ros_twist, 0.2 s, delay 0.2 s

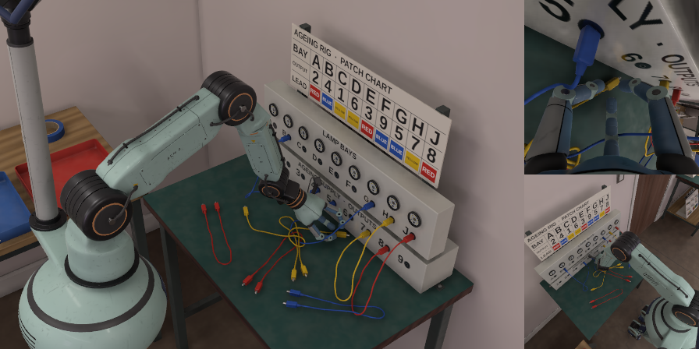R 628 -57 789, 58 -38 -72, -18 -92 34, 25, tips 0 -20 147, 18 10 146, -18 10 146. Base. Camera -317 -1074 2090, 44 64 -63, 82 -57 0

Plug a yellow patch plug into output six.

twist: {linear: {x: 0.012, y: -0.007, z: -0.030}, angular: {x: 0.00, y: 0.00, z: 0.00}}
gripper: {position: 0.025}
thumb: {thumb_x: 0.000, thumb_y: 0.000, thumb_z: 0.000}
index: {index_x: 0.000, index_y: 0.000, index_z: 0.000}
middle: {middle_x: 0.000, middle_y: 0.000, middle_z: 0.000}
cmd_vel: {linear: {x: 0.000, y: 0.000}, angular: {z: 0.00}}
